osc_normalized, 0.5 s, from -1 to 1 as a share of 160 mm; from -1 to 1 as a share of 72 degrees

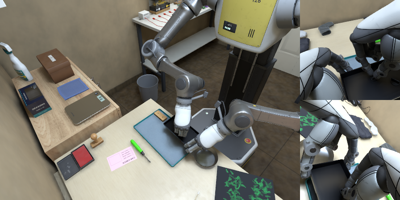R 534 71 73, -3 -5 -100, 80 60 -5, 0, tips 17 44 133, 18 59 135, 7 48 72, -11 45 63. L 521 128 59, -3 -46 -89, -100 -1 4, 82, tips 11 -2 134, 26 -100 135, 7 -100 135, -11 -47 60. Base. Camera 919 392 777, -40 -59 -70, -77 63 -8

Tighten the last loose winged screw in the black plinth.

[0.000, 0.004, 0.015, 0.019, 0.039, 0.637, 0.84, -0.008, -0.060, 0.006, -0.006, 0.044, 0.003, 0.000, -0.004, 0.046, 0.000, -0.009, 0.045, 0.000, 0.000, 0.000, 0.000, 0.000, 0.000, -0.30, 0.000, 0.000, 0.000, 0.000, 0.000, 0.000, 0.000, 0.000, 0.000, 0.000, 0.000, 0.000, 0.000, 0.000, 0.000]
